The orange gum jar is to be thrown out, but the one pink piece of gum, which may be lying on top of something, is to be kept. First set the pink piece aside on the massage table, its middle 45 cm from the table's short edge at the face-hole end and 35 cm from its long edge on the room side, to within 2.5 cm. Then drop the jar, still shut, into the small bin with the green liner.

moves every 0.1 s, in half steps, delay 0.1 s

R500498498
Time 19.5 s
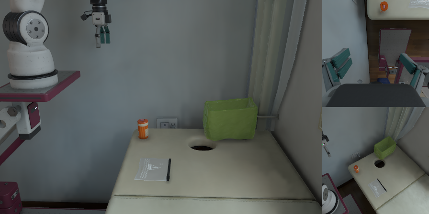C520 R428553600500600500493500400120e397432543

R502502498
R505514497e514516497
R508530498e525532491
R507544496e531542491
R500550498e530542498
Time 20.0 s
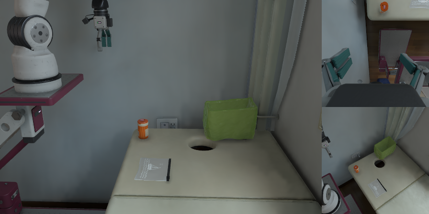C520 R429559600500600500493500400120e401438542

R498546498e526540497
R498538498e523538493
R496536499e521538492
R496536499e519538494
R496538499e519538494
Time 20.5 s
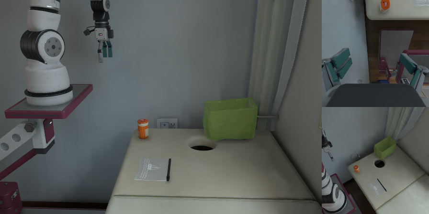C520 R429572600500600500493500400120e408448541

R498534498e517538492
R502526498e514538487
R502512498e508524490
hold
hold
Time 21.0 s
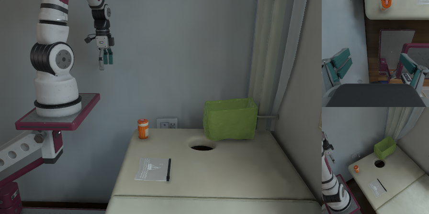C520 R429578600500600500493500400120e410456539

hold
hold
R515520493500500500486
R534542485500498500464
R548560478
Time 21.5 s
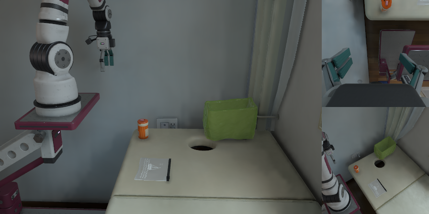C520 R433582599500600500494500400102e413457542

R554568476500500500464
R560574473
R560574473502498498474
R560574473
R562574473500498500472
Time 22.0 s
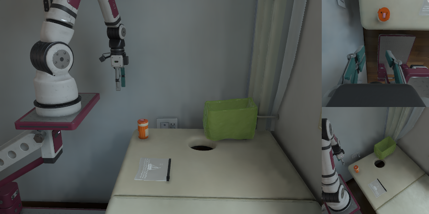C520 R447601593500600500495500400047e426463551

R562572475500498500500
R562572475
R560568473502498498500
R556562474
R546548478
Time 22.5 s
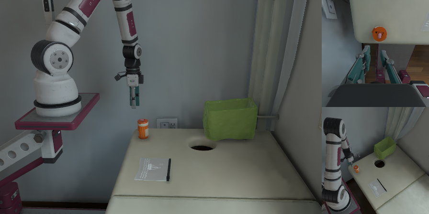C520 R464621586500600500496500400027e445476560

R534534485
R519518492
R507504496500498500500
R502498498
hold
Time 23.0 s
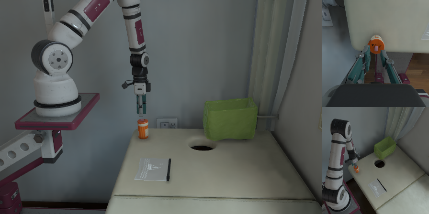C520 R471628583500600500497500400027e453483561

hold
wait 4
R498494498
hold
R498494498
hold
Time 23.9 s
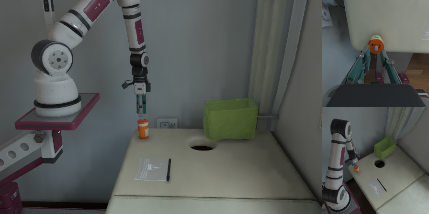C520 R470628583500600500497500400027e453483561

hold
R500512498500504500490
R501526496500508498500
R501528496500508498500
R500524498500506500500
R500518498500506500500
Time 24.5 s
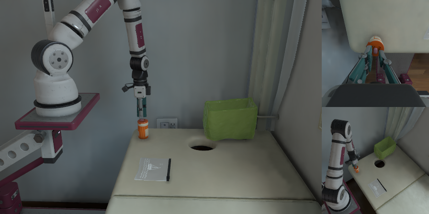C520 R471633583500600500493500400017e455487564

R500512498
R500504498
hold
hold
R497502496500500500491
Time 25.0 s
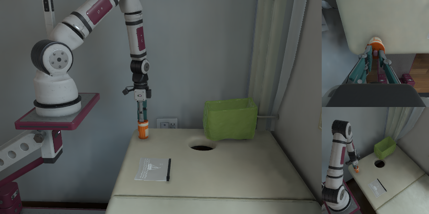C520 R471635583500600500490500400017e456489566

hold
hold
hold
hold
R500500498500500500497
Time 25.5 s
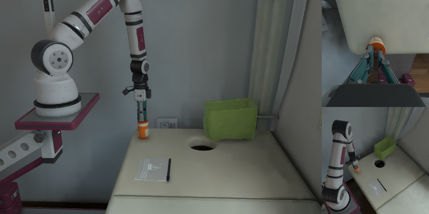C520 R471636583500600500490500400010e456489566

hold
hold
hold
R504478489
R512460479
R531464455
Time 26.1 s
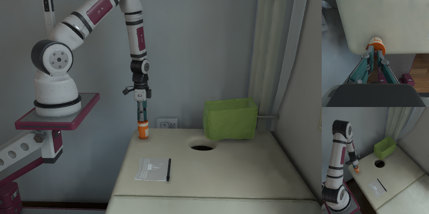C520 R472633581500600500490500400008e456486562

R551486432
R563498419
R564502417
R564502415
R564502415
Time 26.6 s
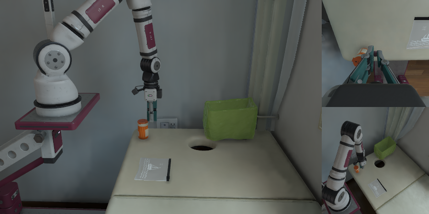C520 R487631562500600500490500400008e467486544

R562502417
R562504417e536518417
R564506417e533522415
R564510417e530526426
R563514419
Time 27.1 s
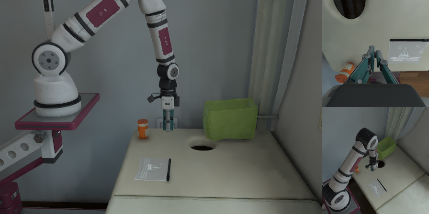C520 R504633540500600500490500400005e476491522

R563516419
R562520417
R561522420
R563524419
R561526420
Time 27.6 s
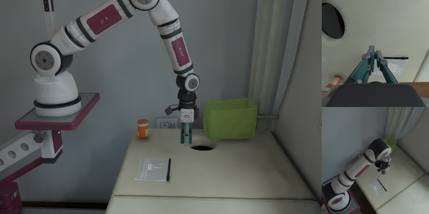C520 R520638520500600500490500400005e481499507

R561526420
R558530425
R547542439
R534552456
R518548478
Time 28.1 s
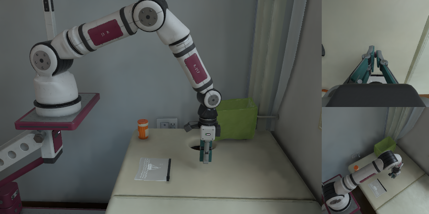C520 R536648500499600500490500400005e486515492

R505538493
R498522500
R498508502500500498514
hold
R498496500500500500500
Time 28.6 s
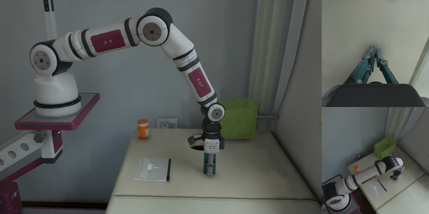C520 R538657497500600500490500400016e489523491

hold
hold
hold
R495472505500502500500
R488450513500506500507
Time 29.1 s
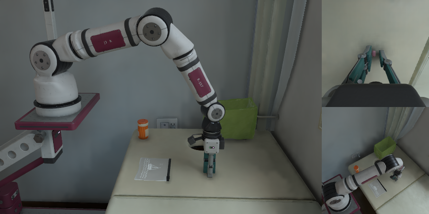C520 R538657497500600500490500400020e489523491

R474448534500518500500
R458462554500530500513
R448466566500534500500
R446468564500534500505
R445468567500536502500
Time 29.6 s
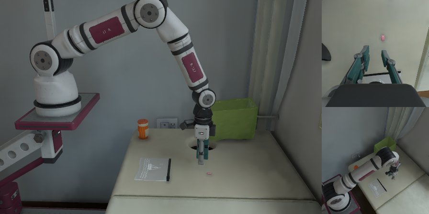C520 R529646509501600500468500405036e485507504

R445468569500536502505
R445468569500536500500
R445468569500536500506
R445468569500536502500e474462561
R445470567498536502505e472464559
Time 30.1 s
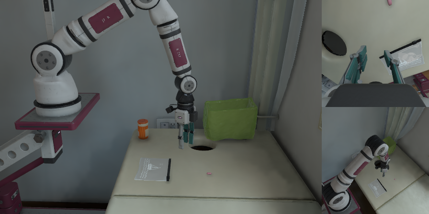C520 R514638528501600500438501421050e479495521

R445474569500536500500e470470563
R445476569500536500505
R445478567500536500500
R445480569500536502504
R445484567500536502500
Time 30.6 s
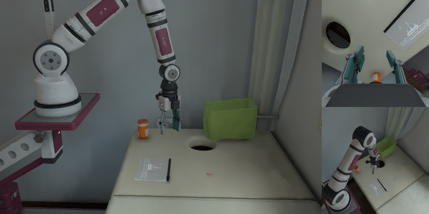C520 R500632546501600500415500447063e470488539

R446486566500536500504
R446490566500536500500
R446492566500534500503
R445494567500534500500
R446494566500536500504
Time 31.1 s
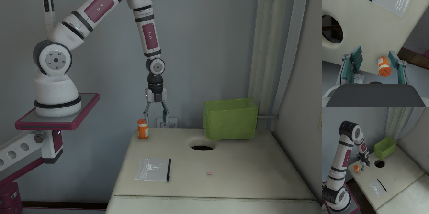C520 R485630565500600500403500478072e459485557

R448496564500534500500
R451498559500532500500
R459500547500526500500
R469498537500520500500
R484496520
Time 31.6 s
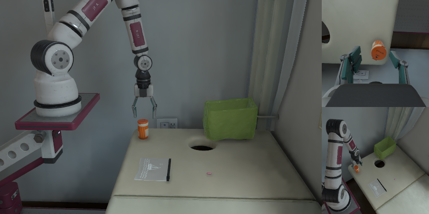C520 R473630580500600500400500507076e447485570

R493496508500504500503
R498498500502500500503
hold
R498496498500500500500
hold
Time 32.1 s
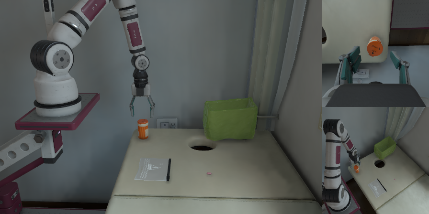C520 R472630582500600500400500510079e447485570

R500496498
hold
hold
hold
R498516498500500500496
R498534498500500500493
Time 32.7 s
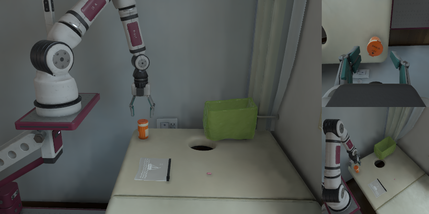C520 R472631582500600500401500510079e448486571

R499546496
R500546498
R500540498
R498528498
R498514498
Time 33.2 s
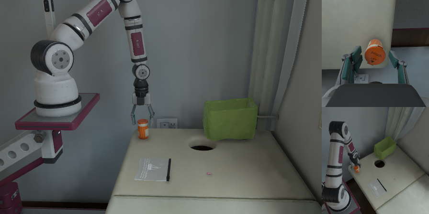C520 R472643582500600499401500510072e455496574

R500502498502500500497
hold
R498496498500500500460
R498496500500500500460
R498496498500500500460
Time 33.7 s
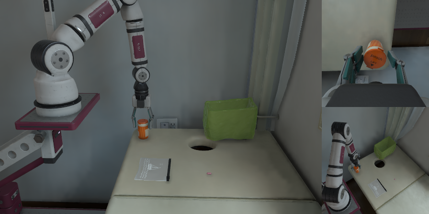C520 R472644582500600500401500510058e456497573

R500498498500500500490
R498498498500500500490
R498496498500500500490
hold
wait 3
R502470500
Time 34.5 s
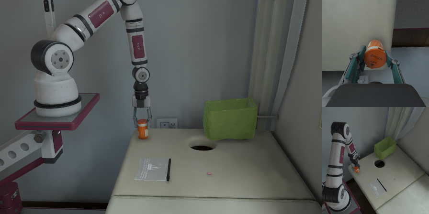C520 R471644582500600500401500510049e456497574

R506440499
R524420499500500498500
R547416500499500496500e461446478
R570424502499500496500e477460476
R584434503501500496500e490476482
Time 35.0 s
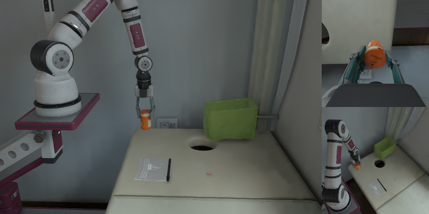C520 R479627582502600500401502510049e447484568

R591438504501500496500e495486487
R593438503501500494500e501490485
R592440501499500494500e505494487
R590440500499500494500
R590440502501500494500
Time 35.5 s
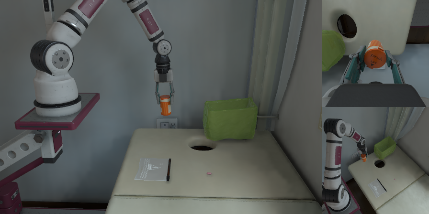C520 R504611583506600500401506510049e448482564

R593440503501500494500
R594448501
R598452502501500494500
R603460503501500494500
R603468503501500494500
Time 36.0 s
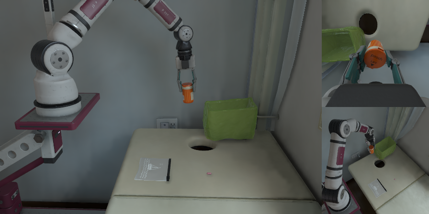C520 R530598584510599500401510510049e456487563

R604476501500500492500
R606482500502500491500
R605500503502500491500
R598522502500500492500
R572556501
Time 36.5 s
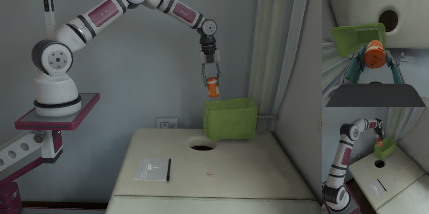C520 R556594584515599500402515510049e468500562

R545582501
R529600500
R518604500
R515600501
R512592499
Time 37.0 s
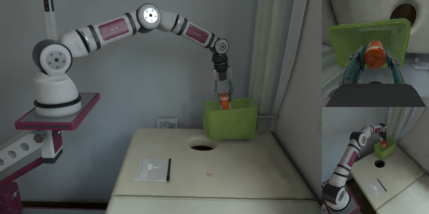C520 R569620585517599500402517510049e481528562

R510574498
R506556499
R502526502
R500506500
hold
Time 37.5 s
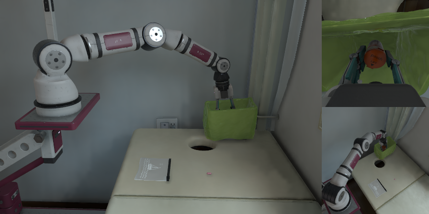C520 R572635585517598500402517510049e484539561

hold
R498496498500500500525
hold
hold
hold
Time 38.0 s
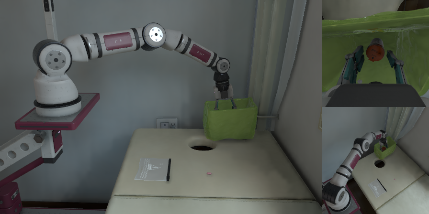C520 R572635585517598500402517510074e484539561

R498492498
R496472499
R491446498
R485422499
R484412499
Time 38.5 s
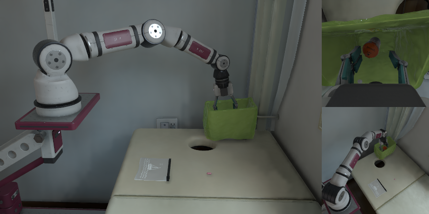C520 R571628585518598500402517510074e482530562

R484404499
R483404495
R481408498
R484414499
R485426499
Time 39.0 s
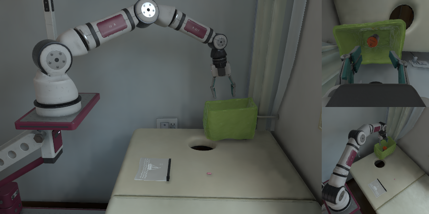C520 R567606585518598500402518510074e477515562

R489442496
R493466497
R496486499
hold
hold
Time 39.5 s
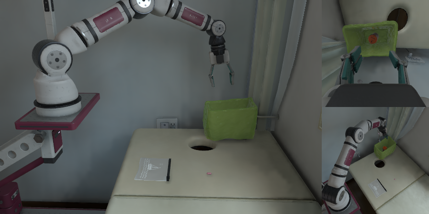C520 R565595585517598500402517510074e473507561

hold
hold
hold
hold
hold
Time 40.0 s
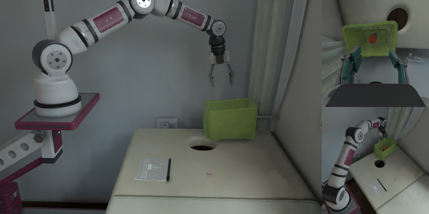C520 R565595585517598500402517510074e473507561

hold
hold
hold
hold
hold
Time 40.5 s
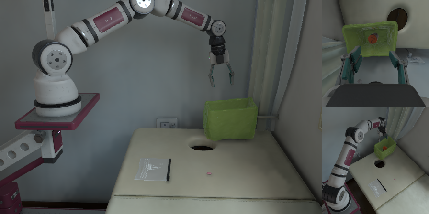C520 R565595585517598500402517510074e473507561

done
